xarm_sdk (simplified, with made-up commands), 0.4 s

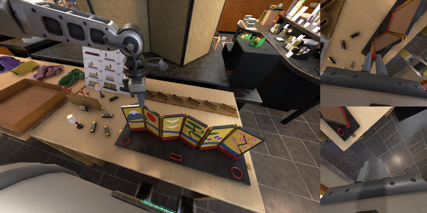R 390 -431 262, 0 0 -100, 91 -42 0, 24. L 375 169 212, -1 0 -100, -92 -39 1, 13. Base. Head 16 48. Camera 116 22 506, 64 18 -74, 28 -96 0
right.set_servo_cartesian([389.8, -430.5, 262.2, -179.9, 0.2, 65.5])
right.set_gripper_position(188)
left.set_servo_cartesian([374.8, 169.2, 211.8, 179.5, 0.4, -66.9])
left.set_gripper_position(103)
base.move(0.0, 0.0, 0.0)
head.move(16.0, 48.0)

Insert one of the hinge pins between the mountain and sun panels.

right.set_servo_cartesian([389.6, -430.3, 262.1, -179.8, 0.2, 65.5])
right.set_gripper_position(192)
left.set_servo_cartesian([375.5, 169.4, 209.0, 179.5, 0.4, -66.9])
left.set_gripper_position(3)
